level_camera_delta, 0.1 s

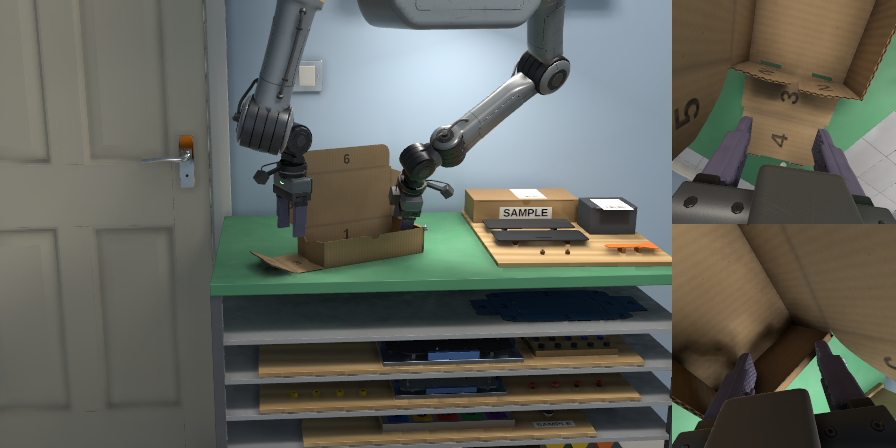R 163 531 2024, -12 84 53, -10 -55 83, 64. L -103 501 1873, -3 100 6, 51 6 -86, 64. Base. Camera 1442, 0 25 97, 100 0 0

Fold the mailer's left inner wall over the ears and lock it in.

R505501503489499518500 L460502478503496501500 B500500500
